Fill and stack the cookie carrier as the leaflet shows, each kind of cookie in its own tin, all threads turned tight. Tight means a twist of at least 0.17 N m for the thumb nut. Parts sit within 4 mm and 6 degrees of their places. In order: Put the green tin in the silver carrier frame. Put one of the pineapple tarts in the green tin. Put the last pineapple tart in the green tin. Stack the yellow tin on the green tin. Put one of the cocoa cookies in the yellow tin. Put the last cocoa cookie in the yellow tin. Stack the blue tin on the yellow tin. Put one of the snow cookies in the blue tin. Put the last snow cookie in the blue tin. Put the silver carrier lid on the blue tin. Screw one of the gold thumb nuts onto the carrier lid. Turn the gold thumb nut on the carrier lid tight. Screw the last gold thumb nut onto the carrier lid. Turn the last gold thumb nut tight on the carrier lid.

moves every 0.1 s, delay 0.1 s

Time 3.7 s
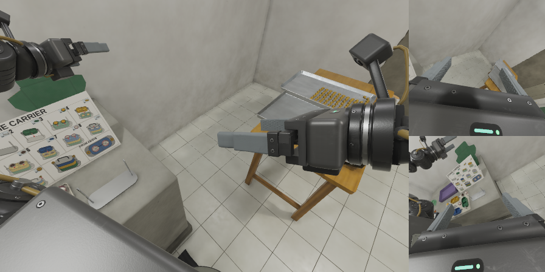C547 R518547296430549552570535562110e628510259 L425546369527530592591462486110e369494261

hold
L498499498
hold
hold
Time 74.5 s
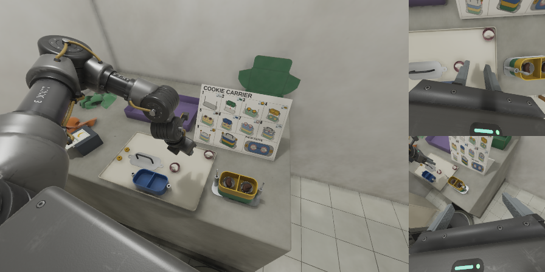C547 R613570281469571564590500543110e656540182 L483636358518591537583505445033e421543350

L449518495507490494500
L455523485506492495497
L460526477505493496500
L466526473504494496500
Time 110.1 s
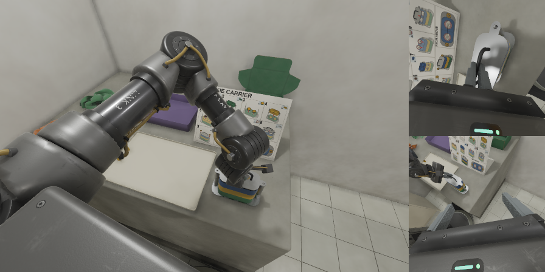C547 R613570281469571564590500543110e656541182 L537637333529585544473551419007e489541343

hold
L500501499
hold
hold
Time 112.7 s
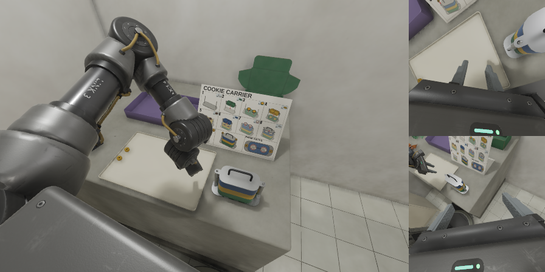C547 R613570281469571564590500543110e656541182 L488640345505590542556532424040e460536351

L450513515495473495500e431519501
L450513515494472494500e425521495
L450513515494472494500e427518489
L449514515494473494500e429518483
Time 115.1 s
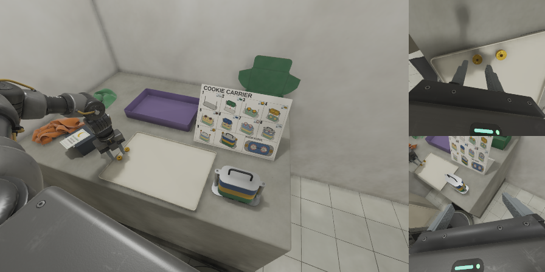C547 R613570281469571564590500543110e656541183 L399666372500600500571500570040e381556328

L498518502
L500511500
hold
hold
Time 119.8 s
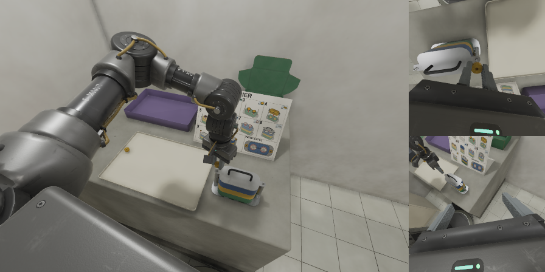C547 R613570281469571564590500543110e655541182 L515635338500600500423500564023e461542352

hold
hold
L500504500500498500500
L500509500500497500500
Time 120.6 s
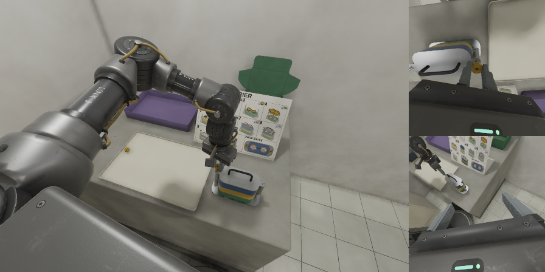C547 R613570281469571564590500543110e656541182 L515639338500600500420500560023e461545352

hold
hold
L500501499
L500502500
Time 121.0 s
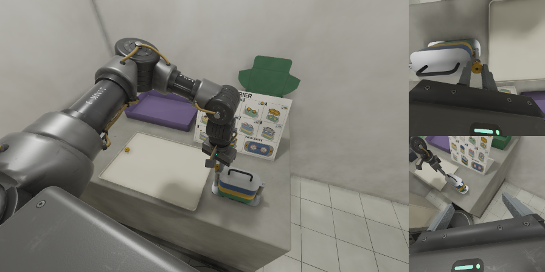C547 R613570281469571564590500543110e656541182 L515640338500600500420500559023e461546352

L500504500
L500505500
L500504499
hold
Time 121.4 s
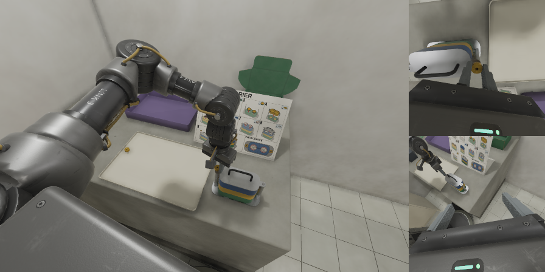C547 R613570281469571564590500543110e656541182 L515641338500600500420500559023e461547352

hold
hold
L500502500
L500505500500504500500
L500504500500523500500
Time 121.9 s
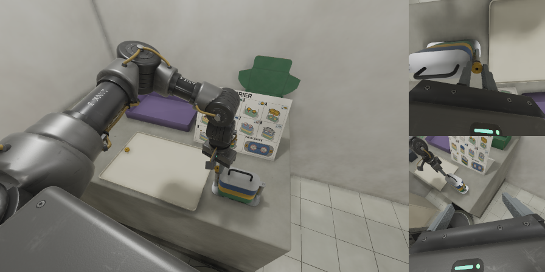C547 R613570281469571564590500543110e656541182 L515642338500600500420500559023e462548352

L500501500500544500500e504491499
L500500500500554500500
L500500500500556500500
L500500500500557500500
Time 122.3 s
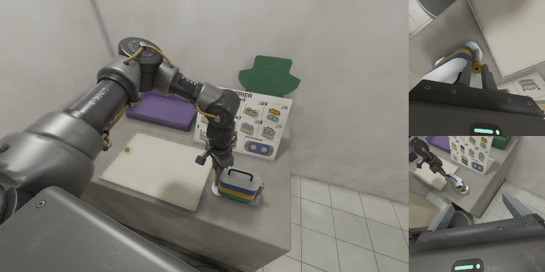C547 R613570281469571564590500543110e656541182 L515643338500600500460500592023e463545352

L500500500500557500500e506489498
L500500500500558500500
L500500500500558500500
L500500500500558500500
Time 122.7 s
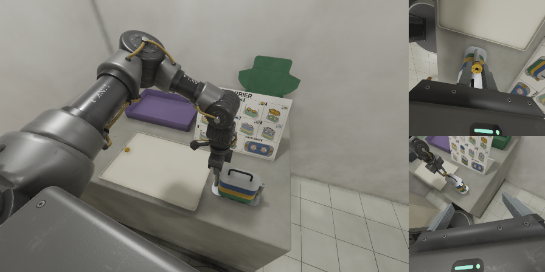C547 R613570281469571564590500543110e656541182 L515643338500600500540500592023e465542351

L500500499500557500500e504488498
L500500499500557500500
L500500499500557500500
L500500499500558500500
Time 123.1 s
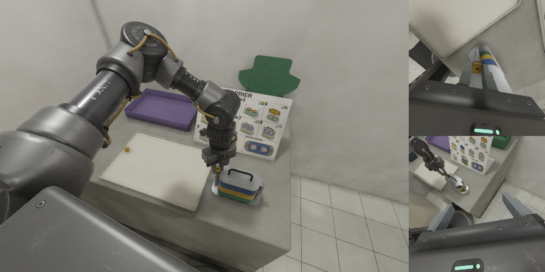C547 R613570281469571564590500543110e656541182 L515643338500600500594500533023e467537350

L500500499500557500500
L500500499500558500500e500497500
L500500499500557500500
L500500499500557500500
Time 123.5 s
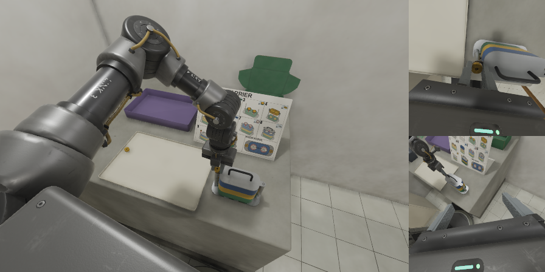C547 R613570281469571564590500543110e656541182 L515643338500600500588500452023e468535349

L499500499500557500500e498501501
L499500499500556500500
L499500500500557500500e498502501
L499500500500557500500e497501501
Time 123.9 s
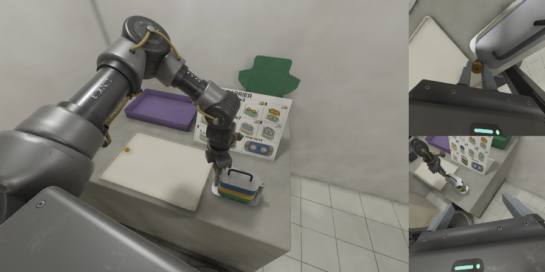C547 R613571281469571564590500543110e656541182 L515643338500600500524500403023e468535349

L499499500500557500500
L499499500500557500500e499499500
L499499500500558500500e500502500
L499499500500558500500
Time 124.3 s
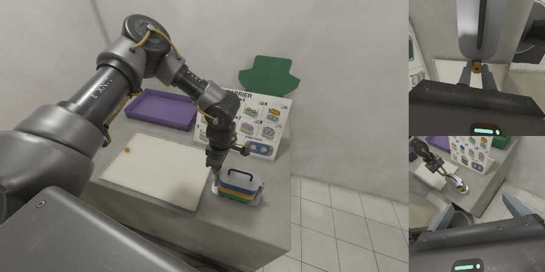C547 R613570281469571564590500543110e656541182 L515643338500600500446500416023e468535349

L499499500500558500500
L500499500500557500500
L500499500500553500500
L500499500500534500500
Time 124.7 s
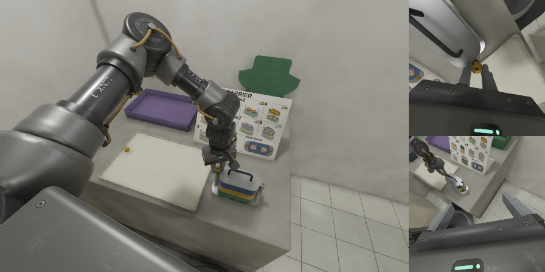C547 R613570281469571564590500543110e656541182 L515643338500600500401500484023e469533349

L500499500500513500500
hold
hold
L500499500500500500511
hold
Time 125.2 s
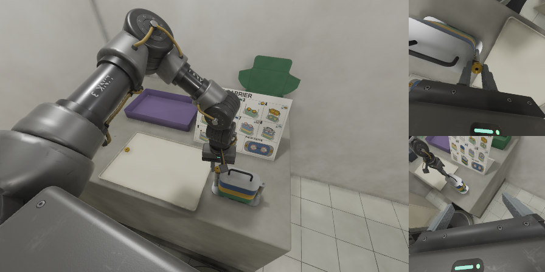C547 R613570281469571564590500543110e656541182 L515643338500600500401500515023e470532348

hold
hold
L499500500500496500500
L499500500500477500500
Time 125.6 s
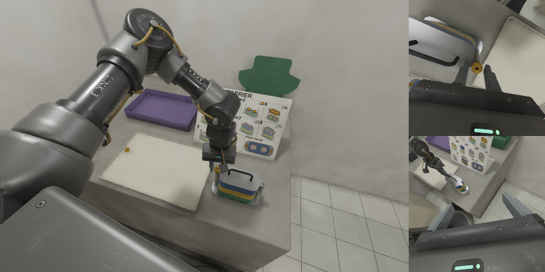C547 R613570281469571564590500543110e656541182 L515643338500600500401500514034e470532348

L500500500500456500500e496505502
L500500500500445500500
L500501500500443500500
L499500500500442500500
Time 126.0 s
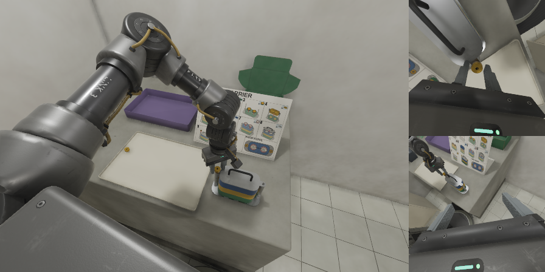C547 R613570281469571564590500543110e656541182 L515643338500600500411500454034e469534349

L500500500500441500500
L500500500500441500500e496508502
L500500500500442500500
L500500500500443500500
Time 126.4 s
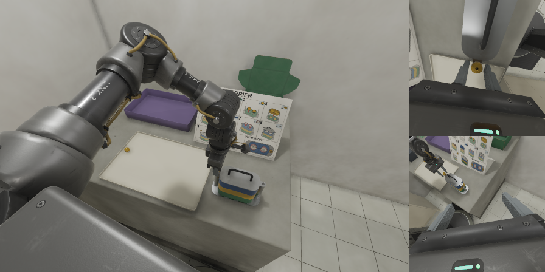C547 R613570281469571564590500543110e656541182 L515643338500600500476500403034e466538350

L500500499500443500500
L499500500500443500500
L499500500500443500500e497508501
L500500500500443500500
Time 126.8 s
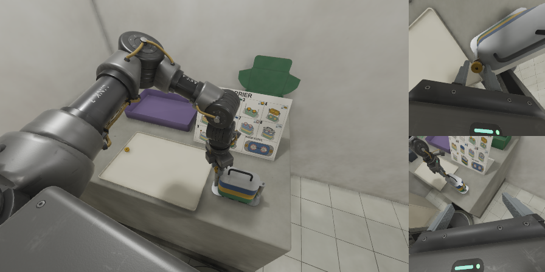C547 R613570281469571564590500543110e656541182 L515643338500600500555500416034e464543351

L500500500500442500500
L500500500500441500500
L500500500500441500500e497508501
L500500500500443500500
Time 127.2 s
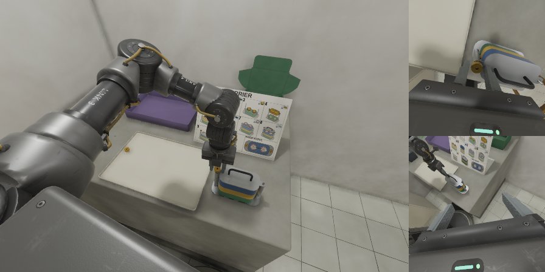C547 R613570281469571564590500543110e656541182 L515643338500600500599500485034e462546352

L500500500500442500500
L500500500500443500500e500500500
Re500500500 L499500499500443500500e503495499
L500500499500442500500
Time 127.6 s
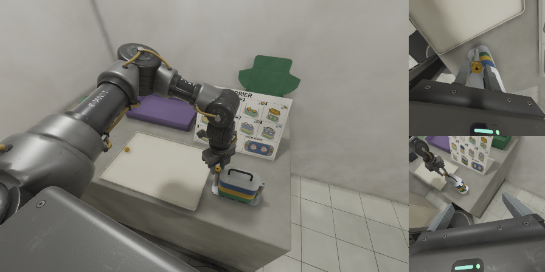C547 R613570281469571564590500543110e656541182 L515643338500600500578500563034e461549352

Re500500500 L500500500499442500500e500503500
L500500500499443500500e501496500
L499500500500443500500
Re499499500 L500500500500443500500e499504500
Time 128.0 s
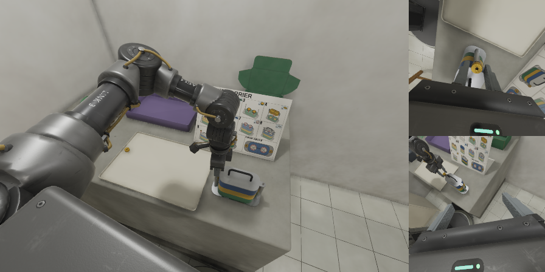C547 R613571281469571564590500543110e656541182 L515644338500600500505500600034e462549352

L500500500500446500500
L500500500500465500500
L500500500500486500500
hold
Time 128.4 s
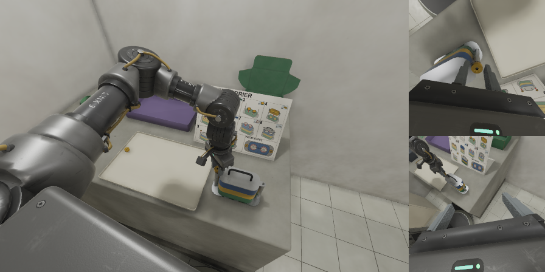C547 R613570281469571564590500543110e656541182 L515643338500600500447500585034e461550352

L500500500500500500496
hold
hold
L499499500500500500496
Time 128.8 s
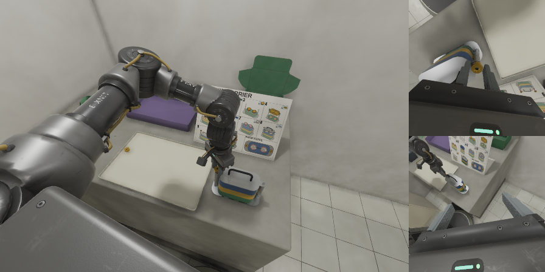C547 R613570281469571564590500543110e656541182 L515643338500600500446500584030e461551352

hold
L500500500500500500496
hold
L500500500500500500496
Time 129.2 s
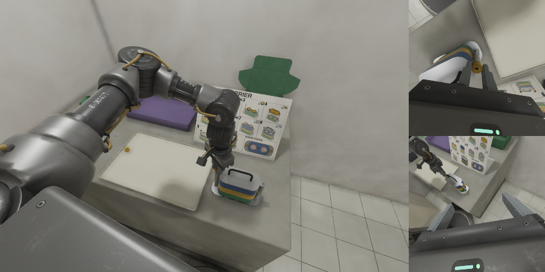C547 R613570281469571564590500543110e656541182 L515643338500600500446500584023e461550352

hold
hold
L500500500500504500500
L500500500500523500500
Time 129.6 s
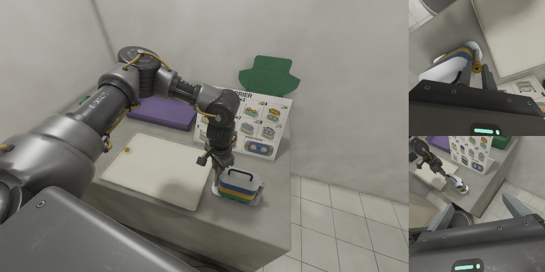C547 R613570281469571564590500543110e656541182 L515643338500600500446500584023e461550352

L500500500500544500500e502493500
L500500500500555500500
L500500500500558500500
L500500500500558500500e504489499
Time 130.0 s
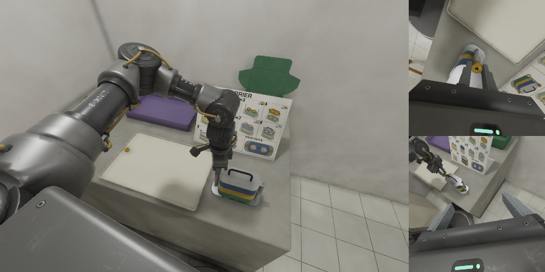C547 R613570281469571564590500543110e656541182 L515643338500600500506500600023e462548352

L500500500500558500500
L500500500500557500500
L500500500500558500500
L500500499500558500500e506489498
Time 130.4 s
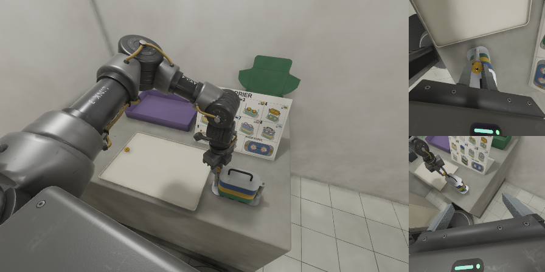C547 R613570281469571564590500543110e656541182 L515643338500600500578500563023e463544352

L500500499500558500500
L500500499500557500500
L500500499500557500500
L500500499500559500500e507489497
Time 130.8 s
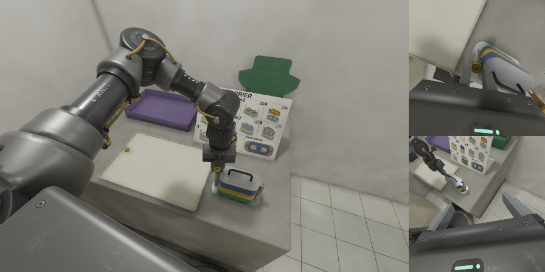C547 R613570281469571564590500543110e656541182 L515643338500600500599500485023e465541351

L500500499500558500500
L500500499500557500500
L500500500500558500500
L500500500500558500500
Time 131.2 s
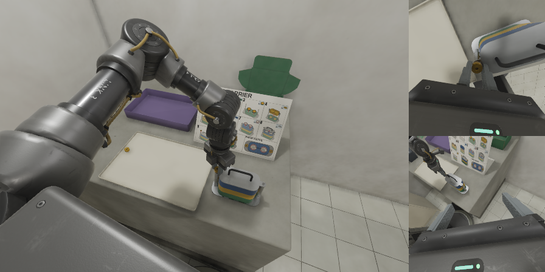C547 R613570281469571564590500543110e656541182 L515643338500600500554500416023e467537350

L499500500500558500500e502498499
L499500500500558500500
L499500500500557500500e498503501
L499500500500557500500
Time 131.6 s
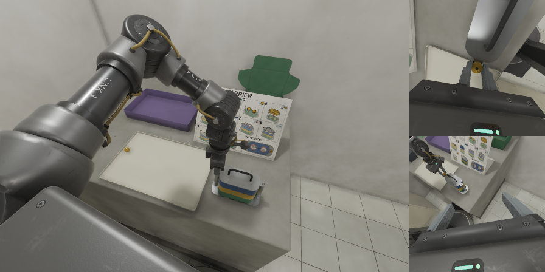C547 R613570281469571564590500543110e656541182 L515643338500600500474500404023e468535349

L500500500500557500500
L500500500500557500500e500500500
L500500500500558500500
L500500500500558500500
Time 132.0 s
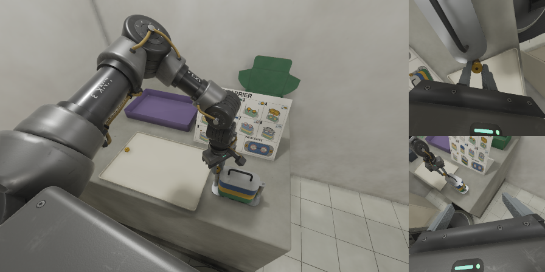C547 R613570281469571564590500543110e656541182 L515643338500600500411500454023e469535349

L500499500500554500500
L500499500500535500500
hold
hold
